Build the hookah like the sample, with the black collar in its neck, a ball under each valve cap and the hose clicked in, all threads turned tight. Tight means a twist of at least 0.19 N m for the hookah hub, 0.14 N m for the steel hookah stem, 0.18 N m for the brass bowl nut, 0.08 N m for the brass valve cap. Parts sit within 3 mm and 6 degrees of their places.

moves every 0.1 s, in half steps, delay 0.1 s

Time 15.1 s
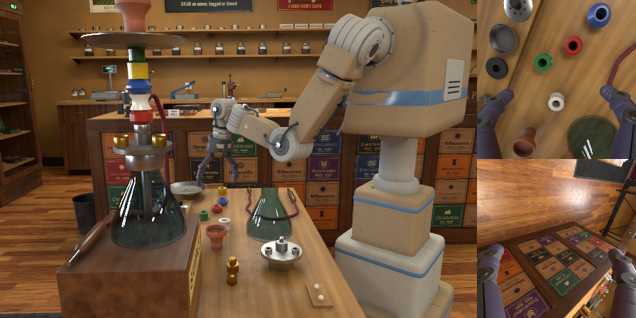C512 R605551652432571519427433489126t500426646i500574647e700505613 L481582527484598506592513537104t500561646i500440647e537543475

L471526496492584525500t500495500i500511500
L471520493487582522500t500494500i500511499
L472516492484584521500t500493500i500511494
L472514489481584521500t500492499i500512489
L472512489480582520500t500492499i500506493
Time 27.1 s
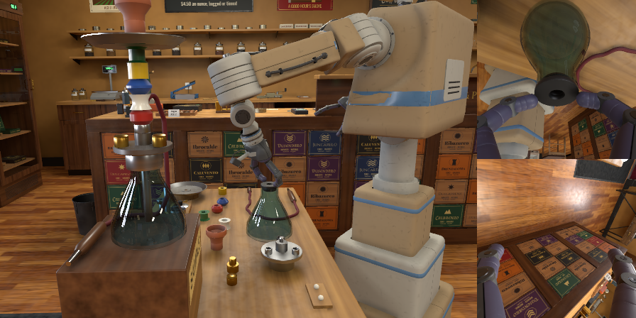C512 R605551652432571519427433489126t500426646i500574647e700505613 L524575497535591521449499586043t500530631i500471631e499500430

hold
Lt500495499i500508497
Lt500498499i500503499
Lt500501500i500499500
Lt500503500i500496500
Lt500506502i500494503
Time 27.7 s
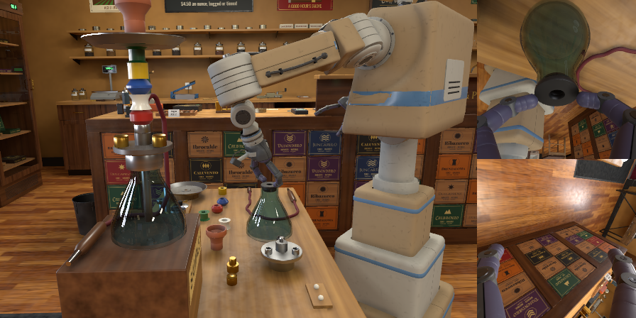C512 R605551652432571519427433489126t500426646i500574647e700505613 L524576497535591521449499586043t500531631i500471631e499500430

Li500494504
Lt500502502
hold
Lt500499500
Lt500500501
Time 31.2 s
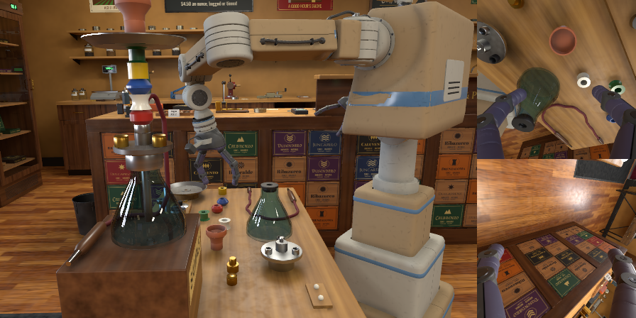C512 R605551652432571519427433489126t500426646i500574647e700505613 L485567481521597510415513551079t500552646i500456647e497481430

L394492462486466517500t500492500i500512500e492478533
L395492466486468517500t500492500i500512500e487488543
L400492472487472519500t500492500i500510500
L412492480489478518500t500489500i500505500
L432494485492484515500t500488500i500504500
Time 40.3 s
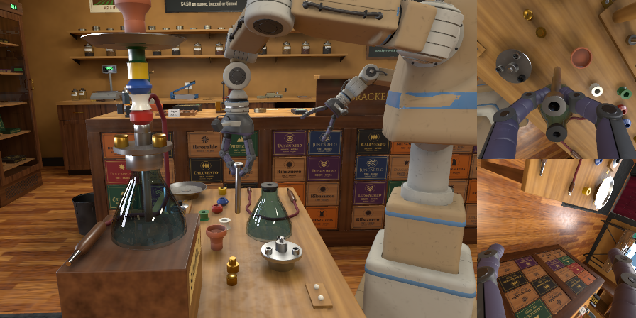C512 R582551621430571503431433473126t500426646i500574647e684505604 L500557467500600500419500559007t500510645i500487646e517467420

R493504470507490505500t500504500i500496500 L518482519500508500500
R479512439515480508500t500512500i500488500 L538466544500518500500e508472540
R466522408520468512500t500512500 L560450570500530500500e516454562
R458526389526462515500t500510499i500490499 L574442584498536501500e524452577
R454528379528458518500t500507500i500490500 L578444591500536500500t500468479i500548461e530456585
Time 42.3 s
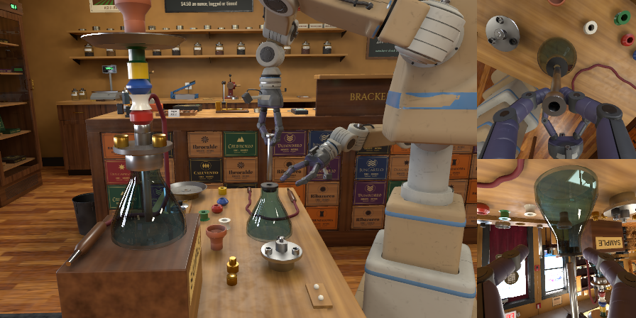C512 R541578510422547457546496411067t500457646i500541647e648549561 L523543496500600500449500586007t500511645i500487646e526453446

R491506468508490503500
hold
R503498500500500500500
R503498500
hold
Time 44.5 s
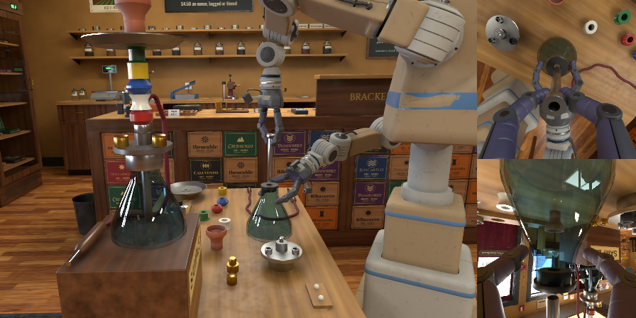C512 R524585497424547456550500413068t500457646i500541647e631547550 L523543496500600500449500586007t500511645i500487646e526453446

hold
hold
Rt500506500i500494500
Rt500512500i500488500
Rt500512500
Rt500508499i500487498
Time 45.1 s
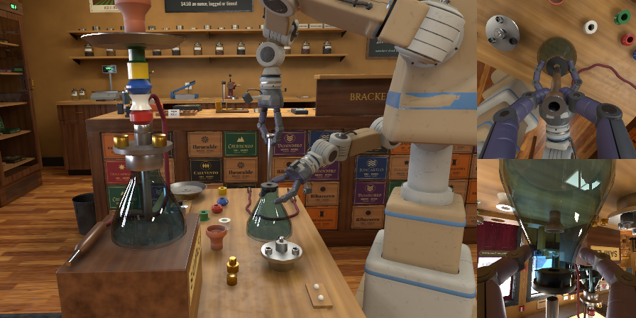C512 R524585497424547456550500413053t500464647i500533647e630547550 L523543496500600500449500586007t500511645i500487646e526453446

Rt500521494i500471490
Rt500534487i500454478
Rt500535486i500454477
Rt500537486i500453478
Rt500534487i500455479
R504500499t500533488i500456480
R504504499t500531489i500457482
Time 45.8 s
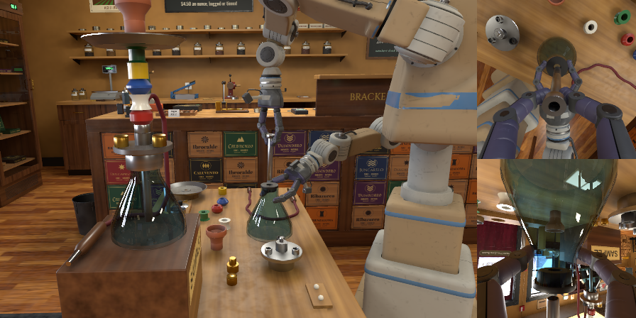C512 R524585497423547456550500413048t500466646i500531646e630547550 L523543496500600500449500586007t500511645i500487646e526453446

Ri500458483
Rt500530490i500459483
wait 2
Rt500529490i500460484 L501498502499500496500
L498500504501502492500
L498502504501500492500
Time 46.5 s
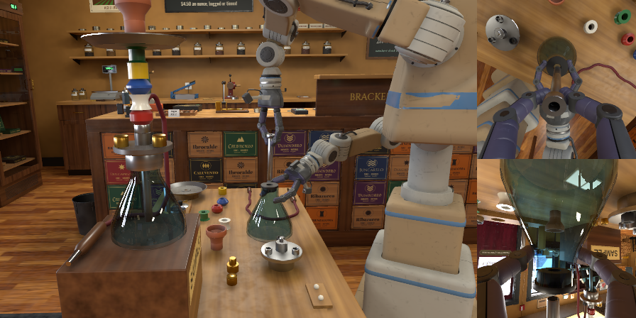C512 R524585497423547456550500413048t500466646i500532646e630547550 L523543497502600500449501586007t500511645i500487646e526454446

L501502502
L503506500499500498500
L503512500
L502514499
L502516499
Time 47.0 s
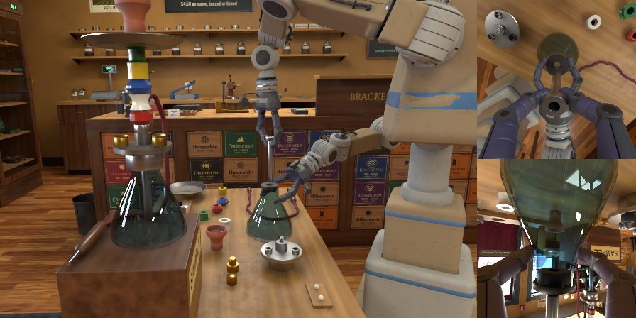C512 R524585497423547456550500413049t500466646i500532646e630547550 L523546497505600499449503586007t500511645i500487646e526456447

L502524499
L503536497
L503556497t500467478i500547464
L502568499
L502572499
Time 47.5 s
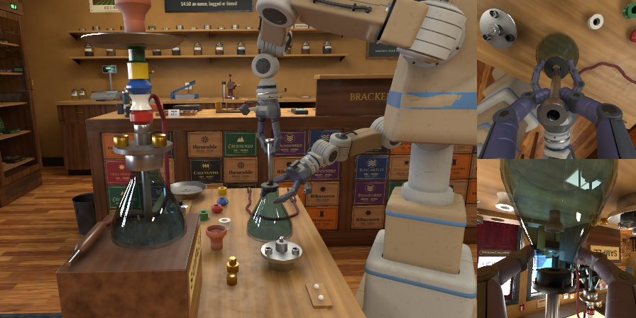C512 R524585497423547456550500413048t500466646i500532646e630546550 L523552497505600500449503586007t500510645i500486645e525459448

L503570500
L504566499
L504564499
L504550502
L506548500
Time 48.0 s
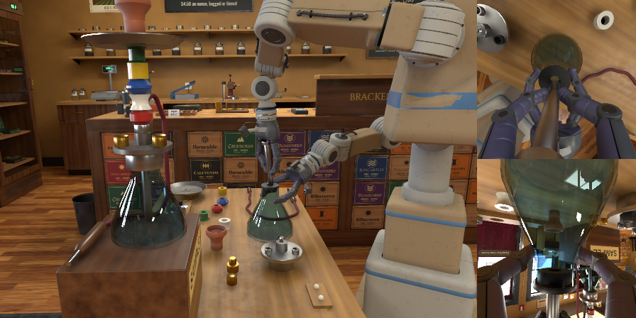C512 R525585496424547456550500413048t500467645i500532646e630546550 L523565497505600500449503586007t500508643i500484646e524468450

R501498502500500500500 L498498501500500500500
L500498500
R501498502
hold
hold
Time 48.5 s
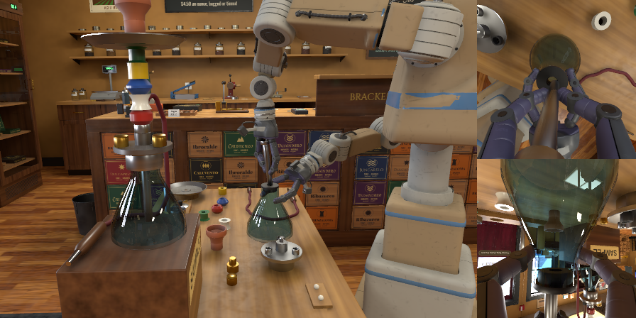C512 R524585496424547455550499414048t500467645i500533646e630547550 L522564498506600500449503586007t500508643i500484646e524468450

L504476499
L504448499
L503416500
L504402499
L507418499
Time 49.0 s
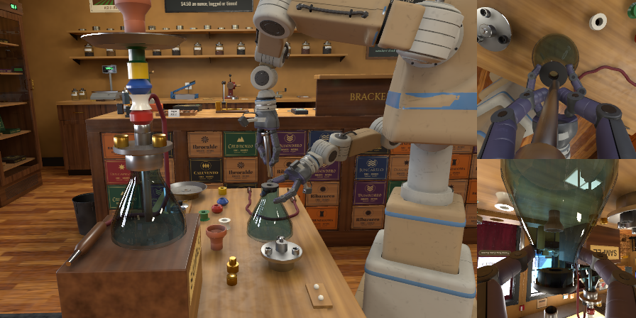C512 R524585496424547455550500414048t500467645i500533646e630547550 L522553497505600500449502586007t500508644i500484646e525459447

L510444497
L507470496
hold
L503496500499500498500
hold
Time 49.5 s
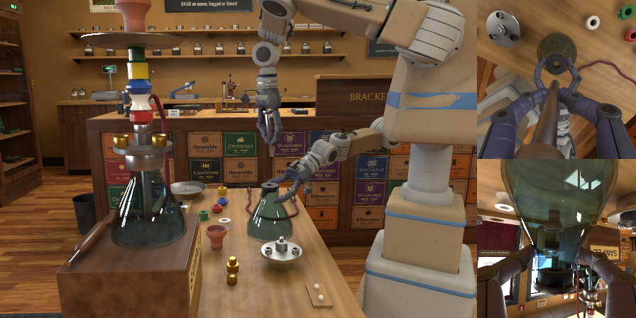C512 R524585496424547455550500413048t500467645i500533646e630546550 L523543497505600500449503586007t500508644i500484646e526454446

hold
L504524499494500508500
L506552500489500518500
L506568500487502519500
L506564500490502516500
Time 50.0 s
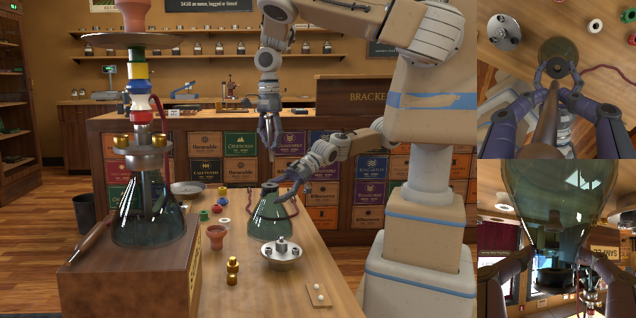C512 R524585496424547455550500413048t500467645i500533646e630546550 L523550497499600494449504586007t500508644i500484646e527459453

L504556499493500511500
L503540500
L502522499
hold
hold
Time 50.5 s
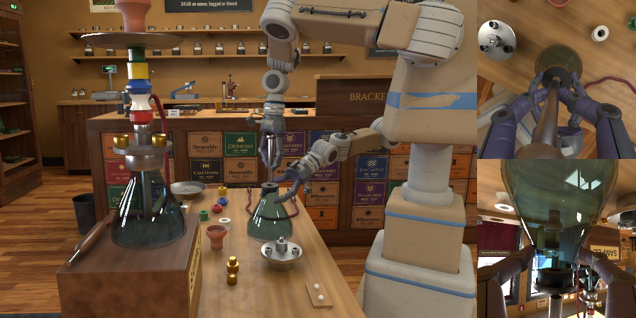C512 R524585496424547455550500414048t500467645i500533646e630547550 L523561497493599490449505586007t500508644i500484646e528465457

hold
hold
L501498502
L500500503
L501504502
L502506499
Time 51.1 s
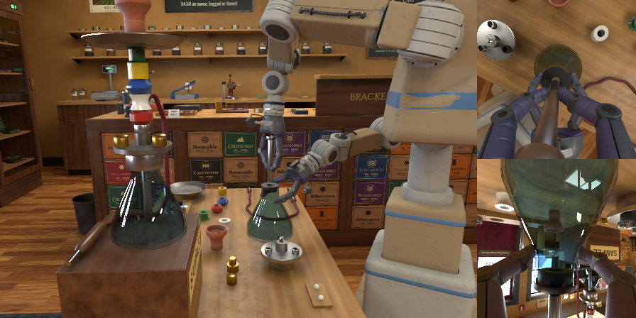C512 R524585496424547455550500413048t500467645i500533646e630546550 L523562497493599491449504586007t500508644i500484646e528466457

L502506499
L502508499
L503508500
L503508500
L503506500
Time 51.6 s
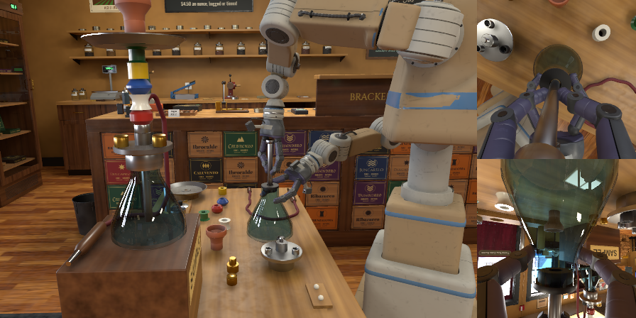C512 R524585496424547455550500413048t500467645i500533646e630546550 L523565497493599491449504586007t500508643i500484646e528467458

L502508499
L502512499
L503516497
L503518497
Rt500527492i500459483 L503518497
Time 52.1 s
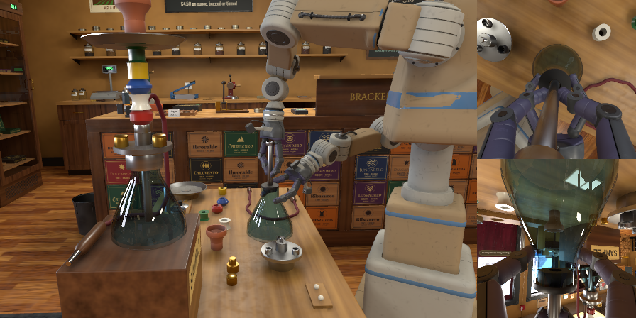C512 R524585497423547456550500413048t500467645i500533646e630546550 L523566497493599491449504586007t500508643i500484646e528469458

L503518497
L503518497
L503518497
L503518497
hold
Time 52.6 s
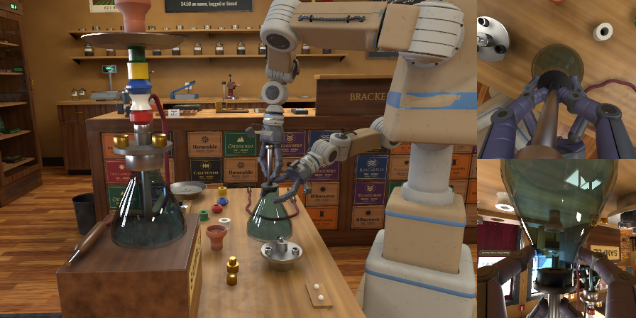C512 R524585497423547456550500413049t500467646i500532646e630546550 L523569497493599491449504586007t500508643i500484646e528471459

hold
L503508497
hold
L502496499
hold
hold
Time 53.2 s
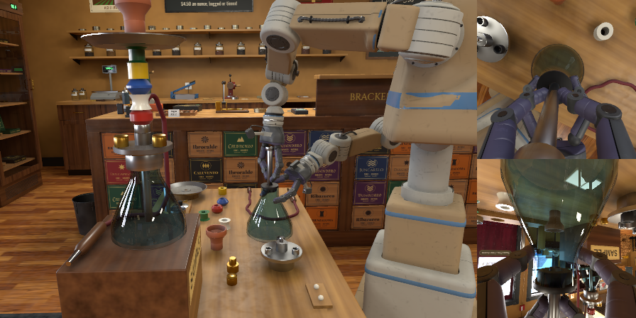C512 R524585497423547456550500413049t500467646i500532646e630547550 L523569497493599490449504586007t500508644i500484646e528471459

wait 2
Lt500479488i500536480
Lt500495498i500510497
Lt500501500i500499500
Lt500503500i500497500
Lt500508500i500494500
Lt500516501i500489500
Li500492500
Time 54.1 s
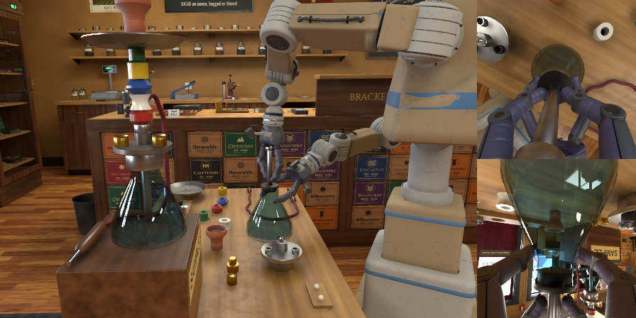C512 R524585497423547456550500413049t500467646i500532646e630547550 L523569497493599491449504586023t500518645i500478647e528471459

Lt500509501i500496500
hold
hold
L503494497502500499500
L503478495505500496500
L503458492508500494500
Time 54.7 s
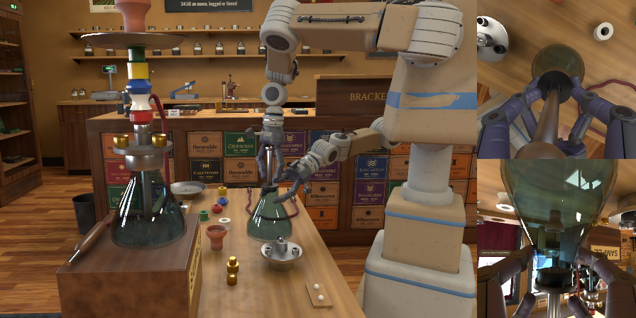C512 R524585497423547456550500413049t500467646i500532646e630547550 L523569497493599491449504586036t500527645i500473647e527470457

L503436492511500491500
L503420492511500491500
L503412495509500492500
L502416496506500495500
L503430497
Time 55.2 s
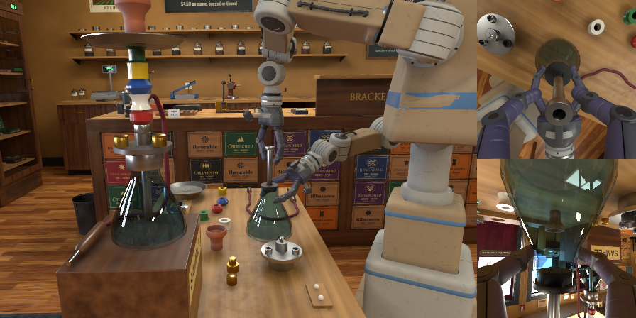C512 R524585497423547456550500413049t500467646i500532646e630547550 L524551496500600500449500586036t500527645i500474647e524458446

L502448499
L503472500
hold
hold
hold
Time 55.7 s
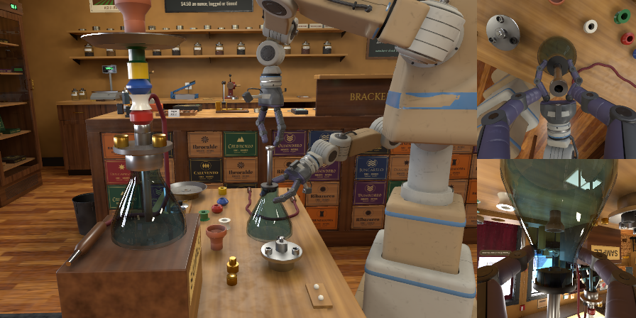C512 R524585497423547456550500413049t500467646i500532646e630547550 L524542496501600500449500586036t500527645i500474647e525454445

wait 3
Lt500496501i500506500
hold
Lt500496501
Lt500495500i500506500
Lt500494500i500505500
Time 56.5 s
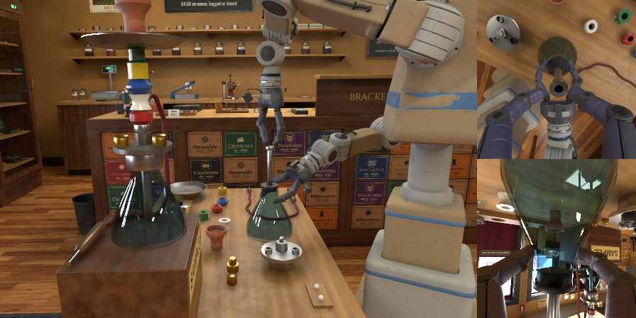C512 R524585497423547456550500413049t500467646i500532646e630547550 L524542496501600500449500586027t500522647i500479647e525454445

Lt500494500i500506500
Lt500494500i500506500
Lt500494500i500506500
Lt500494500i500506500
Lt500494500i500506500
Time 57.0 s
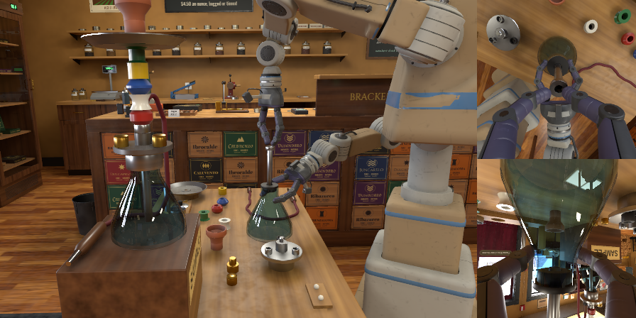C512 R524585497423547456550500413049t500467646i500532646e630547550 L524542496501600500449500586009t500513646i500487647e525454445

Lt500494500i500506500
Lt500494500i500506500
L502500499t500493497i500510496
L501506502t500481490i500527485
L503514503498500501500t500483491i500525486
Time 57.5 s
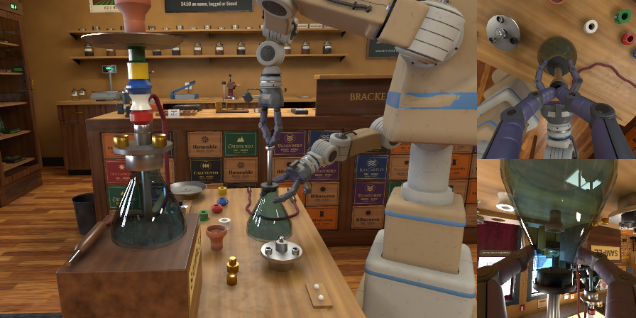C512 R524585497423547456550500413049t500467646i500532646e630547550 L523543496501600500449500586000t500506646i500494647e525455445

L504520502t500488494i500519490
L503530500t500482490i500526485
L502540499t500471480i500541468
L502544496t500466474i500547458
L502546496i500546460
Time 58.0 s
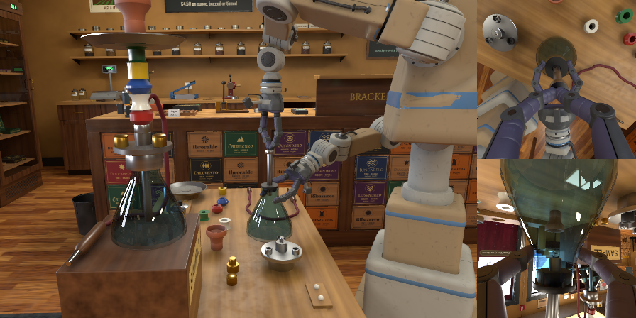C512 R524585497423547456550500413049t500466646i500532646e630546550 L524547497500600500449500586000t500505646i500495645e525457447

L502546496
L503546497t500466475i500545461
L505548496
L503548497
L502546496
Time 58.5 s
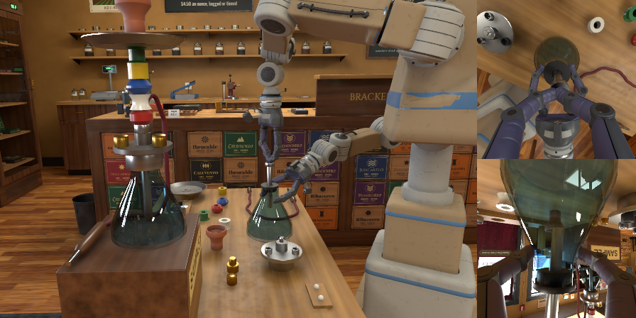C512 R524585497423547456550500413049t500467646i500532646e630546550 L524558496500600500449500586000t500504645i500495645e524465449

L503544497
L505546496t500467475i500544462
L502544496t500473481i500538471
L502538496t500479486i500531479
L503532497t500485490i500523486
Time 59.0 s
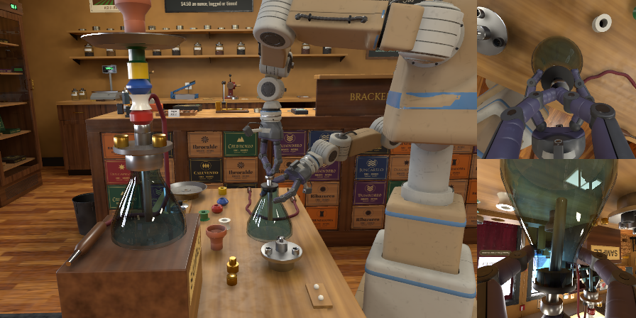C512 R524585497423547456550500413049t500467646i500532646e630546550 L523567496500600500449500586000t500505645i500496645e523471450

L503524497t500490494i500514493e500512506
L502516499t500484491i500522488e502508506
Lt500472481i500537472e500506503
Lt500467476i500543463
Lt500501502i500498503
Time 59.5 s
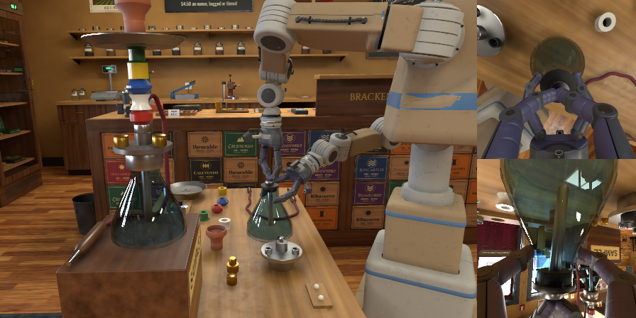C512 R524585497423547456550500413049t500467646i500532646e630547550 L524570496500600500449500586000t500505644i500496644e523472450

L502500499t500514502i500486503
L500474497501494502500t500524502i500477503
L501456492501480502500t500524501
L503458476500452500500t500514500
L506478461502428499500t500503500i500495500
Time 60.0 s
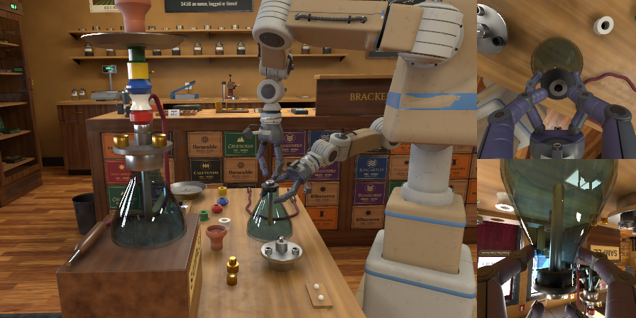C512 R524585497424547456550500413049t500467646i500532646e630547550 L524564495500600500441500581035t500527646i500476647e522468446

L504498449502416499500
L505512441499414498500
L505520438499414498500t500499500e485520452
L505528432499412498500
L506534427500412500500
